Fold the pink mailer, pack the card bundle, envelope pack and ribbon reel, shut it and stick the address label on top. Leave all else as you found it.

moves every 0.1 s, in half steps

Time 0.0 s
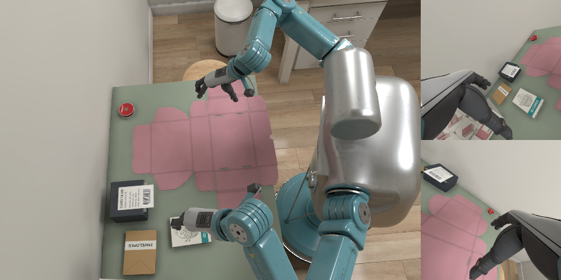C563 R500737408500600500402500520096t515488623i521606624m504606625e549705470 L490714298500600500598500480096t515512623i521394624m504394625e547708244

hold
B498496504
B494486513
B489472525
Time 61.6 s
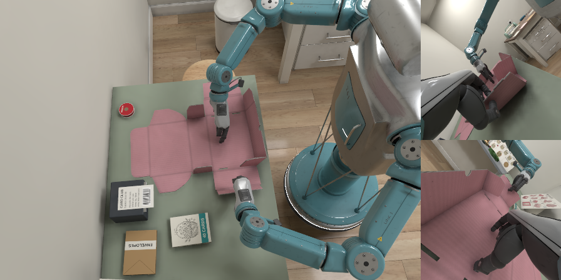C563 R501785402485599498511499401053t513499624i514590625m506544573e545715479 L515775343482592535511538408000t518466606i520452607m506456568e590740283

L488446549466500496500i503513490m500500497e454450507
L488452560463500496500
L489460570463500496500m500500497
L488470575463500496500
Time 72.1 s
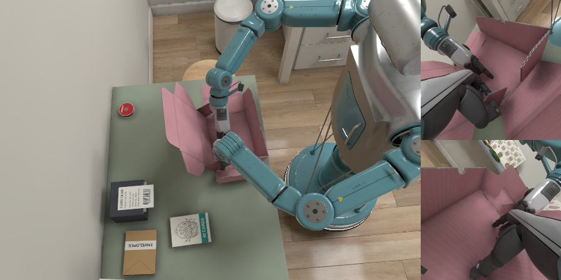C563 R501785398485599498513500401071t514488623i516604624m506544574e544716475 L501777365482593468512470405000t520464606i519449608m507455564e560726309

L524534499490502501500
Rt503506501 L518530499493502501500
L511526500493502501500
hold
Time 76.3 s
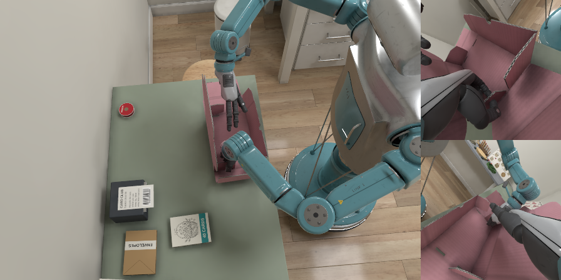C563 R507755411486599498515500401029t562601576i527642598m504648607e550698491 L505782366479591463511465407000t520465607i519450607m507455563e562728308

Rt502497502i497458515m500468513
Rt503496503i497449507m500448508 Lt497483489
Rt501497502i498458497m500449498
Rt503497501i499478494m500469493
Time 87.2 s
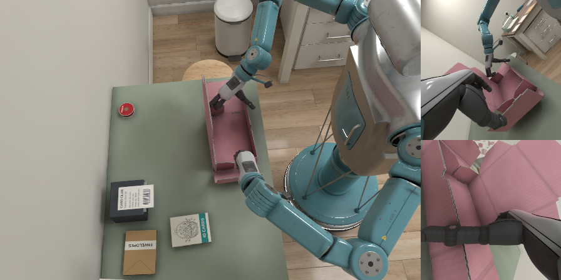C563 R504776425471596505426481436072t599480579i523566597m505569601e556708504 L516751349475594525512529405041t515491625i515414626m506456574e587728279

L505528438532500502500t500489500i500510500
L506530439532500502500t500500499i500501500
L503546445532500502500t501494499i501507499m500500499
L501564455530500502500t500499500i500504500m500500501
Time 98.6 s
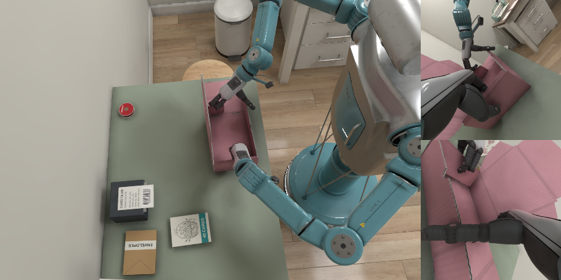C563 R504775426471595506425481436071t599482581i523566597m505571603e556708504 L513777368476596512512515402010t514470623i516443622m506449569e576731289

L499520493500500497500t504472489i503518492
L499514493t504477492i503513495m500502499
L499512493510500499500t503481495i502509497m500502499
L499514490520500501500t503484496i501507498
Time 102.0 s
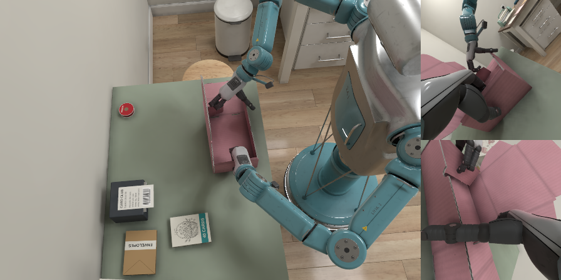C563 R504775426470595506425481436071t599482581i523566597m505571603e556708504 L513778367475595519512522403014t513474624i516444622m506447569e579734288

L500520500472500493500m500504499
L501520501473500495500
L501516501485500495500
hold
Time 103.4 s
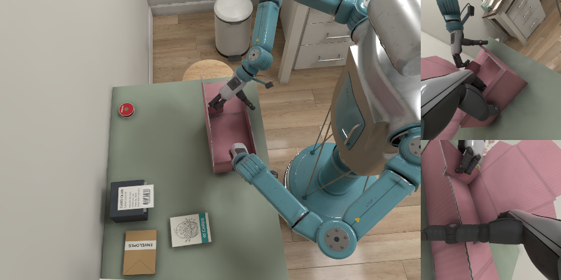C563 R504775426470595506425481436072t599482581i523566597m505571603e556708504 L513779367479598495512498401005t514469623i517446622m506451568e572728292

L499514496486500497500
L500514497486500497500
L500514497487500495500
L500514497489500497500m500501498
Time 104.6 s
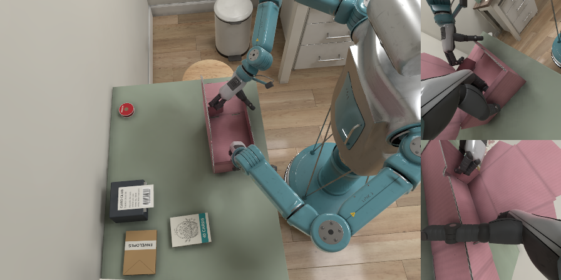C563 R504775426470595506425481436072t599482581i523566597m505571603e556708504 L513779366480597484513487402003t515468623i519447621m506452565e568726296

L502516496494500497500
L500518497492500497500
L500520497490500495500
L503522497489500497500t503471487i500514494m501501499
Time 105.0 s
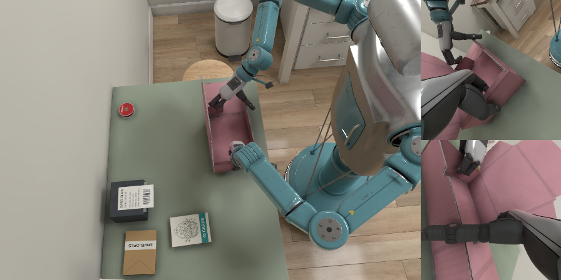C563 R504775426470595506425481436072t599482581i523566597m505571603e556708504 L513780366481596480513482402003t515468623i519447621m506453565e567725297

L503524497489502497500
L500524497490502495500
L500524497494500497500t504472488i503514494m500501499
hold
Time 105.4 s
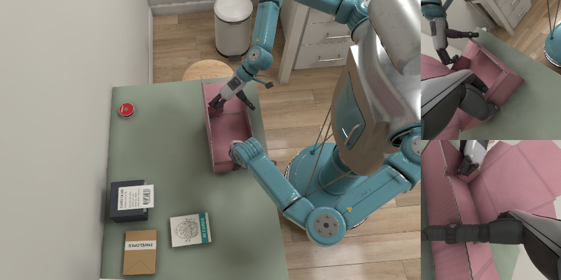C563 R504775426470595506425481436072t599482581i523566597m505571603e556708504 L513780366481595475513477404002t514468623i517448620m507454564e565724299

hold
hold
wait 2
L502526496494500497500
L502528496492500497500
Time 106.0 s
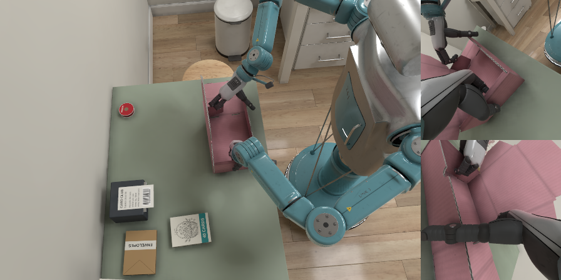C563 R504775426470595506425481436072t599482581i523566597m505571603e556708504 L513780366481594473513475404001t515468623i518449620m507455563e565724299

L501530499492500494500
L501532499492502494500
L502532496
L502530496
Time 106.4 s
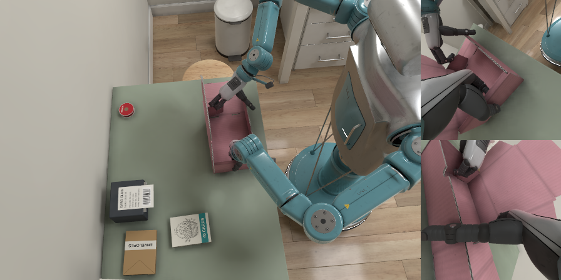C563 R504775426470595506425481436072t599482581i523566597m505571603e556708504 L513781367482593470512472405002t514469623i518449620m507455563e564724301

hold
hold
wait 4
L502520496t503477491i501507497
L502514496t503481494i500503500
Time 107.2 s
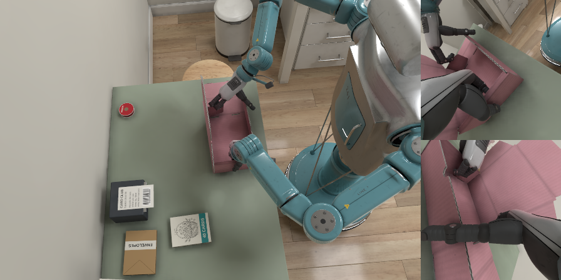C563 R504775426470595506425481436072t599482581i523566597m505571603e556708504 L513781367482594470512472405002t514469623i518449620m507455563e564724301

L502508496500500497500t503485495i500500501
L502502493503500497500t502487496i500499501
L500500494507500499500t502490497i500499500
L502498496508500500500t502493498
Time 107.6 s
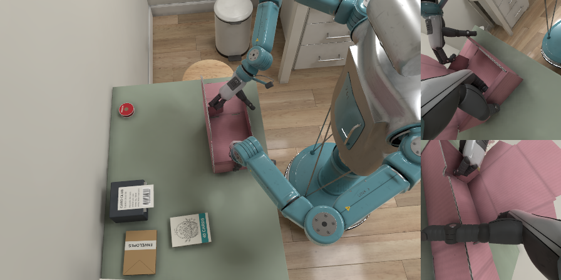C563 R504775426470595506425481436072t599482581i523566597m505571602e556708504 L513781366482595473512475404003t515467623i517444622m507454563e565724300

L500490494516500502500t501492498i500505499
L499484493524500502500
L499482490532500502500t501491498i500504499e532508461
L499482490538500503500i500502500e538512459
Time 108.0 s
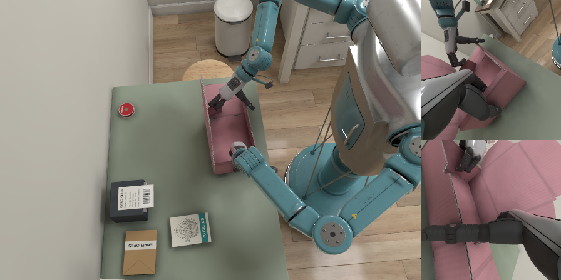C563 R504776426470595506425481436072t599482581i523566597m505571603e556708504 L513778366480598490512492401008t514472625i517447622m507453565e569725294

L500484492538498503500t501487497e538518462
Rt498500502 L499484493537498504500i500500501m500502499e538522467
L497488494537500504500m500501499e538526473
L497492491535500505500t501484496i500499500e535526479
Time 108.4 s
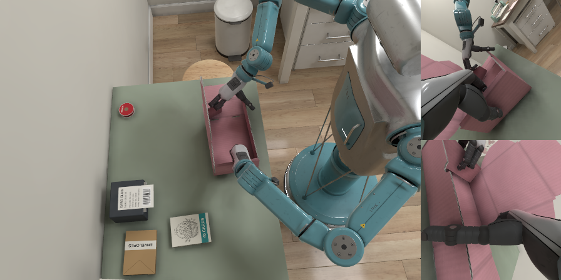C563 R504776425470595506426481436072t598482582i523566597m505571603e556708504 L514776366478597513512516402015t514478626i517445623m506451568e576730288

L497494494525498504500t502484497i500498500m500501499
Lt501485497i499497500m500502499
Rt499500502 L497496497t502482497i500500499m500502499
Lt502479496i501504499
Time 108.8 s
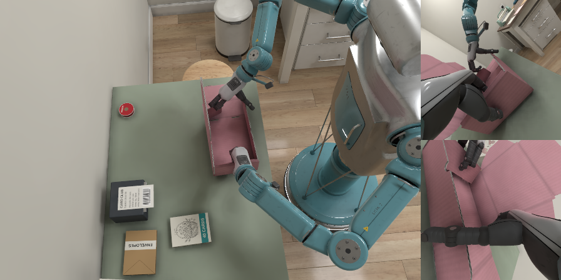C563 R504776425470595506426481436072t598482583i523566597m505571603e556708504 L513776366476595520512523403019t513480626i516441623m506451569e579732287

Rt499500503 Lm500501498
L500496500503500500500i501505499m500501498
hold
hold
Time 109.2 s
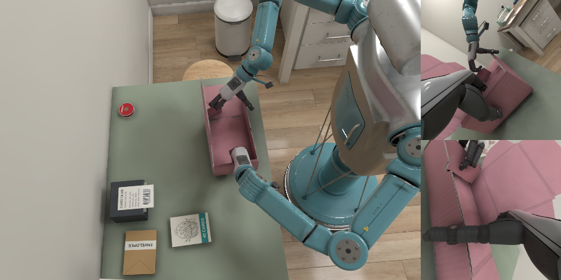C563 R504776426470595506426481436071t597483585i523566597m505572603e557708504 L513775365476595520512523403018t513479626i517443624m506450569e579732287

L500498500
Rt499500501
hold
Lt501485497i500503499m500501499
L497496500511500500500t500495499i500501499
L497492500518500502500t500501500i500499500m500501500
L497490500523500504500t500499500i501500500m500501500
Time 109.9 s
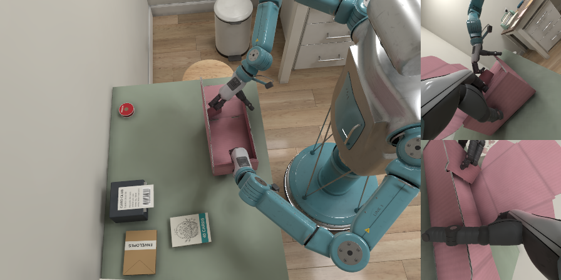C563 R504776426470595506426481436070t597483584i523566597m505571603e556708504 L513774366475593527512531406021t513482626i517441624m506450569e580733286

L499490501524500502500t502489499i499495502m500506505
L498492504523500501500t502483497i499499500m500506504
L498494504518500502500t503478496i500504499m500504501
L498502504511500500500t503477496i501507498m500500497
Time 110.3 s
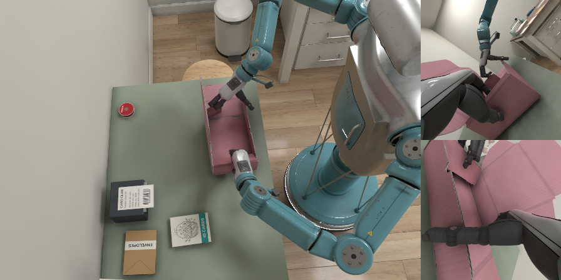C563 R504776426470595506425481436070t597483585i523566597m505571603e556708504 L513772366473588540512544411022t513484626i516440624m506454574e584738286

L498508504506500500500m500500497
L500512506t503476496m500500497
L501512504i500504499m500500497
L501508504t502477496i500503499
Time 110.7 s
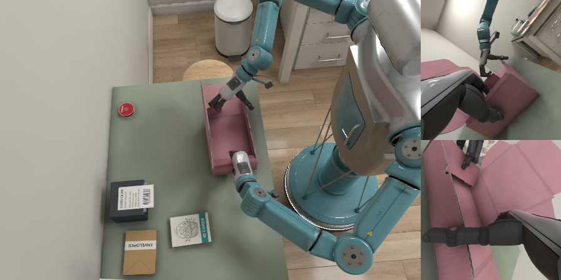C563 R504776426470595506426481436071t597483585i523566597m505571603e557708504 L513774366473587541512545412021t514483626i516441624m506452571e585739286

Lt502479496m500500497
Lt502480496i500502499m500500497
Lt502481497i500501500
Lt502482497
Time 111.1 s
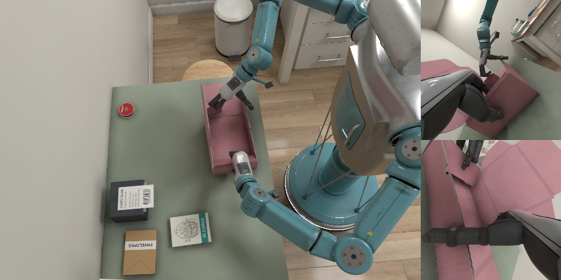C563 R504776426470595506426481436071t596483585i523566597m505571603e557708504 L513774366473587541512545412021t514481626i516440625m506451568e585739286

Lt502481496i500503499
Lt502483497m500501499
Lt502484497i500502499m500502499
hold
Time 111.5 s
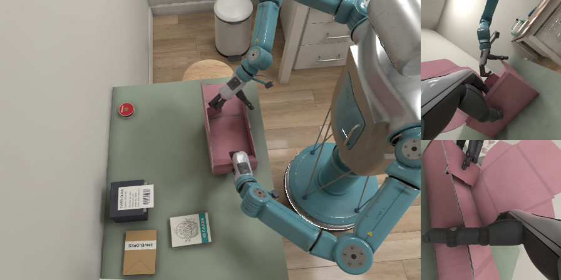C563 R504776426470595506426481436071t596483585i523566597m505571603e557708504 L513774366473587541512545412020t513481626i516440624m506451568e585739286

Lt502482497i501503499
Lt502480496i501505498
Lt502477495i501508497m500502499
L498508504t504467491i503517494
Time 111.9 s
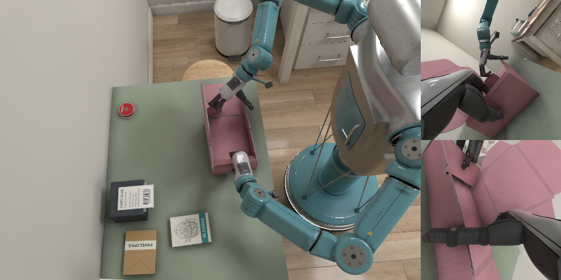C563 R504776426470595506426481436071t596483585i523566597m505571603e557708504 L513774366473587541512545412019t514481626i516442624m506452567e585739286

L497514503t505457484i505525488
L497516503m500501499
L498518504t504464485i503520489m500501499
L500522506496502498500t504465486i504519490
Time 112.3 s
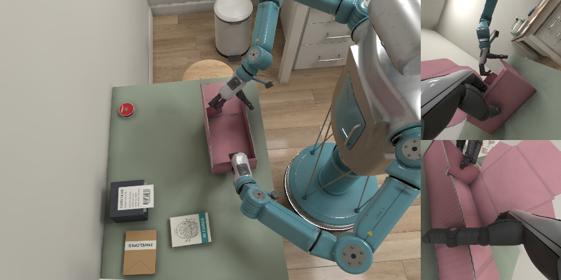C563 R504776426470595506426481436071t596483586i523566597m505571603e557708504 L512775365473587541512545412006t514471624i517448622m506452565e585740286

L500526506493502498500
R500514503 L500530503486502497500
L501534501480502494500
L500536500478502494500e481482504
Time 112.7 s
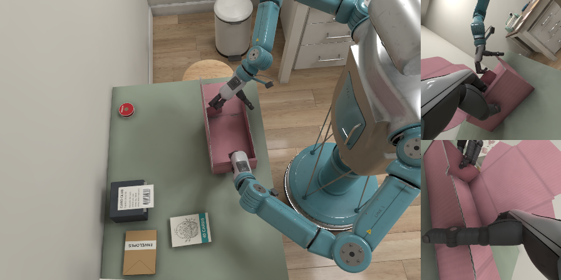C563 R504776426470595506426481436071t596483586i523566597m505571603e557708504 L512776365474591533512537408004t515469624i517449622m506452564e583737286

L500538497476502495500
L502540496475502494500
L502540493475500494500t504469486m500502500
L502540493479500495500
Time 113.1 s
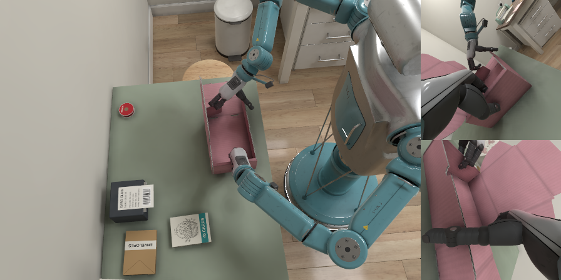C563 R504776426470595506425481436071t596483586i523566597m505571603e556708504 L512776365475596516512519403001t515467624i517448622m506453562e578732287

Rt499500501 L503540492485502495500
Rt498500502
hold
hold
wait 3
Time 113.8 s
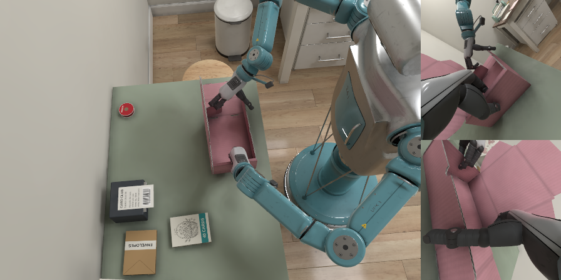C563 R504776426470595506425481436071t595483586i523566597m505571603e556708504 L512776365476596513512516402001t516467623i517448622m506453561e577730288

L503540492499500496500t503476490i503514493m500501501
L502540496500500497500t502480493i502510496
L500540497503500497500t501483494i501507497
L501540499506500497500t501485495i501504498
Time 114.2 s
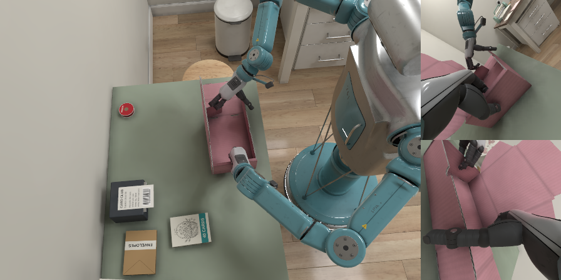C563 R504776426470595506425481436071t595483587i523566597m505571603e556708504 L512777365476596515512518402002t516468624i517449622m506453561e577731288

L501542499509500497500t501486496i500503499
L501544499509500497500t501487496i500501500
L501544499506500497500
L501546501504502496500t501487497i500499500
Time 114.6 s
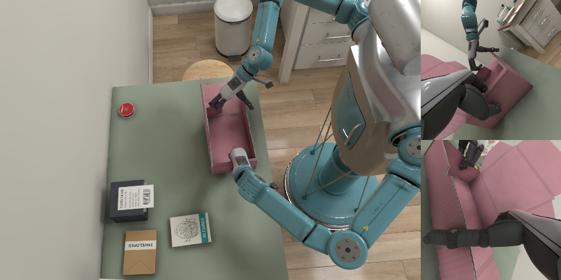C563 R504776426470595506425481436071t595483587i523566597m505571603e556708504 L512776365474594520512524404004t516470624i517448622m506453561e579733287

Lt501488497
hold
hold
hold
Li500499501
hold
Lt501488497
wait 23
L503534500496502496500t500491498i499498500m500500502
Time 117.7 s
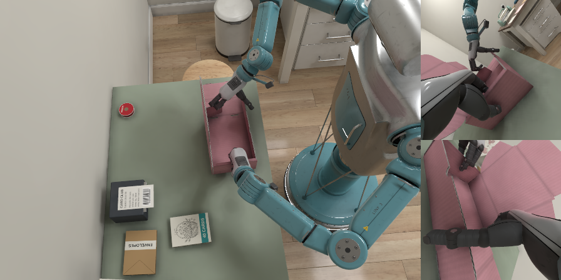C563 R504776426470595507425481436071t595483587i523566597m505571603e556708504 L512776366474594521512525404006t516471624i517447623m506453561e579733287

L503520500492502494500t500499500i499489502m500503505
L501512501t499509500i498480502m500505509
L500506500t500512500i499480502m500503512
L501498499t500512500i499487501m500500512
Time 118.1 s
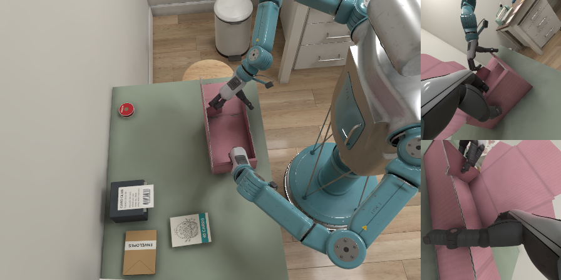C563 R504776426470595506425481436071t595483587i523566597m505571602e556708504 L512776365476595518512521403014t515474624i516433625m506457564e578732288

L500494497t500506500m500498510
L499498499m500498507
L499502499m500499506
hold
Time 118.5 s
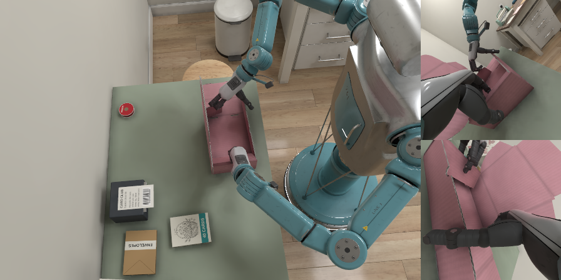C563 R504776426470595506426481436071t595483587i523566597m505570602e557708504 L512774365477596518512521403027t515482624i515424625m506456575e578731287

hold
Lm500499502
hold
Lm500499501
hold
Lm500499500
hold
Lt500497500i500503500m500500499
L500504503506500500500t500495500i500505500
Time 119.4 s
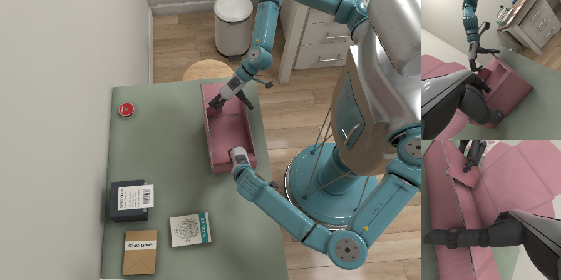C563 R504776426470595506426481436071t595483587i523566597m505570602e557708504 L512774365477595519512522403026t515481624i515426625m506456575e578731287

L500502503511500500500i500505500m500501499
L497502503514500500500t500496500i500505500
L497504503517500501500t500496500i500506500e511512498
L498506504518500502500t500496500i500501500
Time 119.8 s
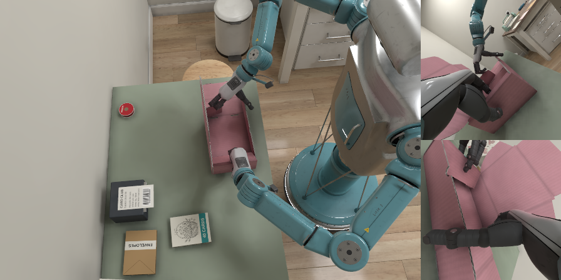C563 R504776426470595506426481436071t595483587i523566597m505570602e557708504 L512774366476593528511531406018t515477624i515431626m507457574e580734287

L498508504517500503500t500496500
L498508504513500502500t500501500i500501500
L498508504508500500500t501488497i502514496m500500499
Lt501489497i501513497m500500497
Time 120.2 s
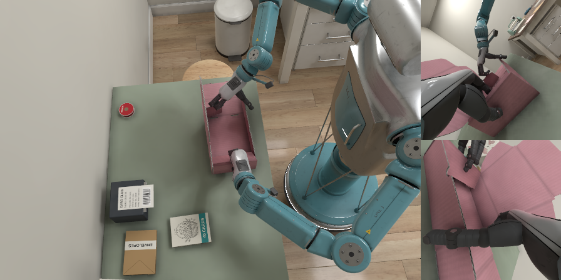C563 R504776426470595506426481436071t595483587i523566597m505570602e557708504 L512774366474589537511541409015t515476624i516437624m507456573e583737286

Lt500493499i500506499
Lt501493499i500500501
L498506507
L498510507
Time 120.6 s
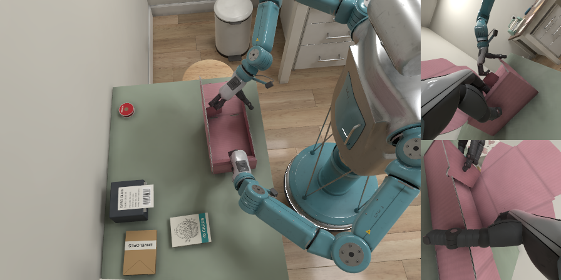C563 R504776426470595506426481436071t595482587i523566597m505570602e557708504 L512774366474589537511541409013t515475624i516438625m507457571e583737286

L498516507i500501499
L498520507t501494499
L500524506499500499500
L500528508496500498500
